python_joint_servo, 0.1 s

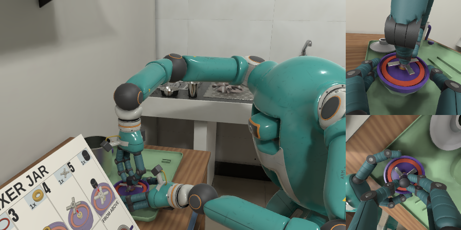R joints 121 23 -87 57 -77 84 -58, 576 52 75, 0 0 -100, 45 -89 0, 12, tips 0 -15 145, 12 17 146, -12 12 145. L joints 52 56 -42 110 -136 16 -71, 574 57 38, 61 -75 -26, -76 -64 7, 96, tips 0 58 146, 12 -56 147, -12 -54 147. Torso joints 407. Base. Camera 669 868 533, -24 -92 -32, -97 25 0
right.servo_j([2.112, 0.400, -1.518, 0.993, -1.340, 1.469, -1.016])
right.gripper.move(0.012)
right.move_thumb(0.000, -0.015, 0.145)
right.move_index(0.012, 0.017, 0.146)
right.move_middle(-0.012, 0.012, 0.145)
left.servo_j([0.910, 0.976, -0.737, 1.924, -2.366, 0.279, -1.248])
left.gripper.move(0.096)
left.move_thumb(0.000, 0.058, 0.146)
left.move_index(0.012, -0.056, 0.147)
left.move_middle(-0.012, -0.054, 0.147)
torso.move(0.407)
base.move(0.000, 0.000, 0.000)

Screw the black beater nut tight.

right.servo_j([2.123, 0.393, -1.539, 0.972, -1.320, 1.460, -0.518])
right.gripper.move(0.000)
right.move_thumb(0.000, 0.005, 0.136)
right.move_index(0.012, 0.002, 0.140)
right.move_middle(-0.012, 0.001, 0.141)
left.servo_j([0.908, 0.975, -0.737, 1.925, -2.367, 0.282, -1.247])
left.gripper.move(0.081)
left.move_thumb(0.000, 0.032, 0.146)
left.move_index(0.012, -0.034, 0.147)
left.move_middle(-0.012, -0.034, 0.146)
